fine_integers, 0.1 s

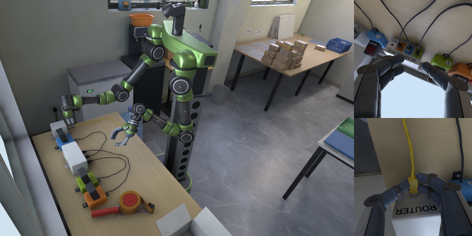R 679 -151 852, -3 6 -100, -27 96 7, 11, tips 0 -14 144, 12 14 147, -12 14 146. L 437 180 951, 74 -8 -67, -20 92 -33, 30, tips 0 24 145, 12 -23 146, -12 -23 146. Base. Camera 600 1173 1906, -39 -70 -60, -91 40 13
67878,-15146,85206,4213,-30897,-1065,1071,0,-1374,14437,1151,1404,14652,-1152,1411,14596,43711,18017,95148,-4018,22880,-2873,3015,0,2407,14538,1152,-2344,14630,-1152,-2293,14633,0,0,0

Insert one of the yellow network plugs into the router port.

68302,-14977,85225,4220,-30905,-1069,0,0,726,13437,1152,-596,13752,-1151,-389,13796,43735,18005,95139,-4028,22882,-2897,3075,0,2454,14548,1152,-2355,14624,-1152,-2362,14637,-5,4,2
